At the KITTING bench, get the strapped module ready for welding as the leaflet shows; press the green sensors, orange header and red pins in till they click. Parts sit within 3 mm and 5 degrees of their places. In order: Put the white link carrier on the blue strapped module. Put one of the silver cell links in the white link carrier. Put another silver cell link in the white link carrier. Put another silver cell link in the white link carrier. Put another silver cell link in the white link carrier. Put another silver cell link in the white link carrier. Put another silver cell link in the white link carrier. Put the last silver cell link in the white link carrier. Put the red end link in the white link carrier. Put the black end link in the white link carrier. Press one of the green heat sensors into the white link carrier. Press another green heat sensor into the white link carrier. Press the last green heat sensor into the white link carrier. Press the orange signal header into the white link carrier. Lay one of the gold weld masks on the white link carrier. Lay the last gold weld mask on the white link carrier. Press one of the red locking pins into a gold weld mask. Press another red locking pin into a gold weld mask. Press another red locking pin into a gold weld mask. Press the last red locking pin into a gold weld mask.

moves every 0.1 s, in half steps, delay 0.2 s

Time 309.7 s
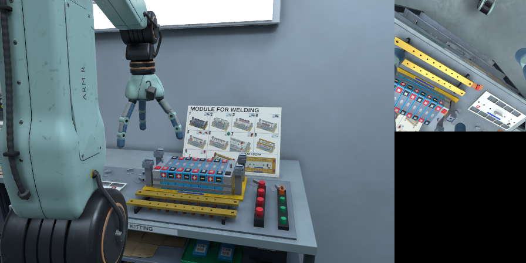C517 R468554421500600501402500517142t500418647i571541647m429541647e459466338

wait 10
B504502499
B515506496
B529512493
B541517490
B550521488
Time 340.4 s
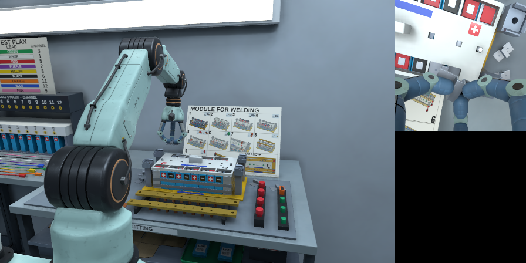C517 R476595519492599487410498543011t500483633i509506631m490507632e463508446

R549548490500484502500
R519538496
R502520500
R500506500500500498500
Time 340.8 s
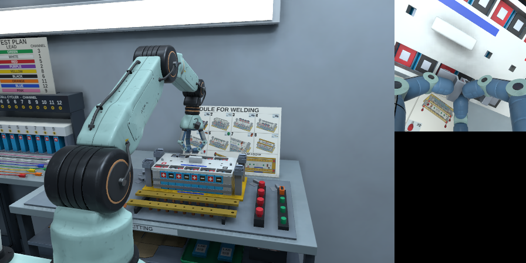C517 R491604516492598484403496525011t500483633i509506631m490507632e471513447

hold
hold
hold
R498504502502500502500
R498508502504502503500
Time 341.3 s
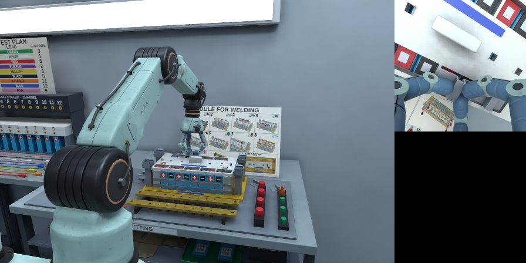C517 R492606516493598484403497525011t500483633i509506631m490506632e472514448

R498512500504502503500
R500512500
R500510500
R500510500
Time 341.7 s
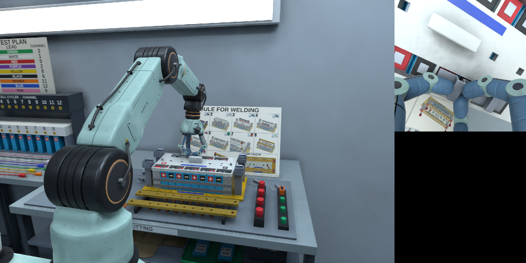C517 R491608516491599486404495526011t500483633i509506631m490506632e472514448

hold
hold
Rt500507495i499496498m501496498
Rt500502498i500498499m500498499
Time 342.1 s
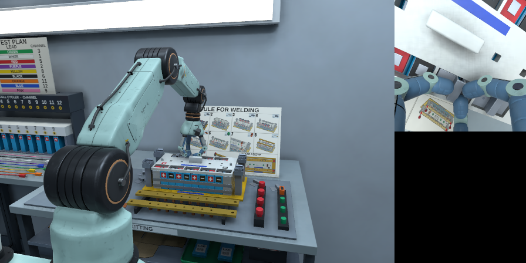C517 R491609516491599486404495526011t500483633i509506631m490506631e472514448

Rt500499500i501500500m499501500
Rt500497500i503502500m497502500
Rt500495500i505503500m495503500
Rm495502501
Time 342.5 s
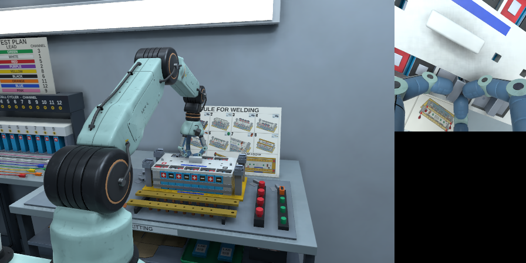C517 R491609516491599486404495526012t500481633i510507631m490507631e472514448

Rt500498500
Rt500501500m495502502
R500498502m494502502
R500486502m494502503
R493470505500498500500t500496500i506503501m487506503
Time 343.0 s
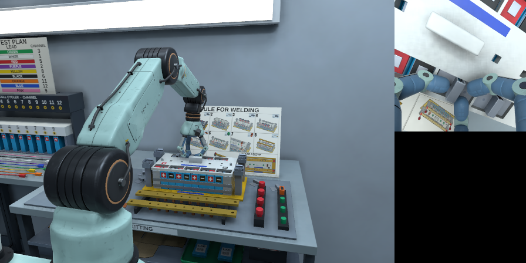C517 R491609516491599486404495526019t500478632i514509631m489508630e472515448

R461458510502490498500t500495500i507503501m491505502
R427454520505482497500t500496500i507503501m495503500
R399462526507476495500
R386472529507472495500
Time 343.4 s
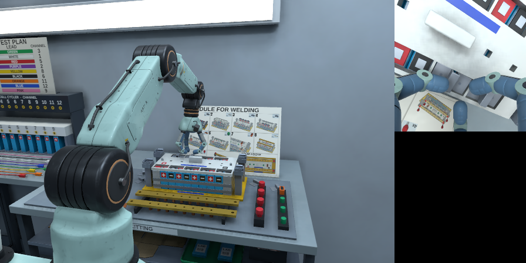C517 R488604517491599487403495523031t500475633i518511632m479512633e470512447

R381482531505468495500
R381490533506468493500
R381506531507470493500
R384522529507470495500
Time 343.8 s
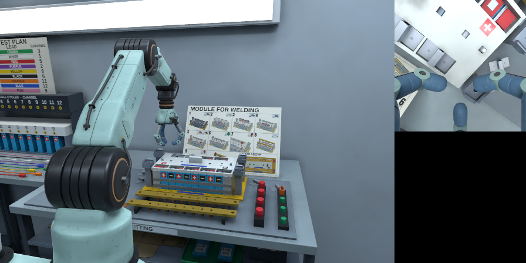C517 R464597524498599490400498502036t500474632i522513632m478513632e457508447

R407554524503478496500
R439584518503486496500
R469602510
R491600502
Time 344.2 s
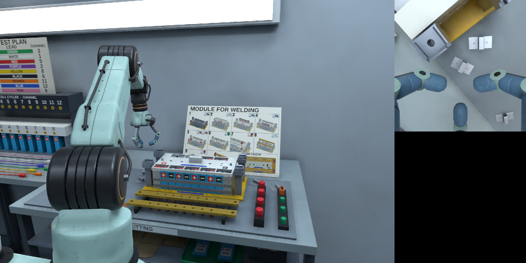C517 R441602530504600494402503482036t500474632i522513632m478513632e445514451

R502574498
R502548498
R500522500
hold
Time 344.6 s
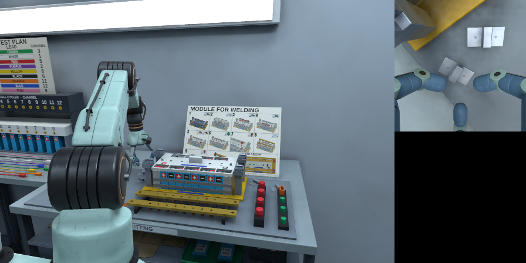C517 R437622531505600494402504479036t500474632i522513632m478513632e442524455

hold
hold
R500512500
R500524500
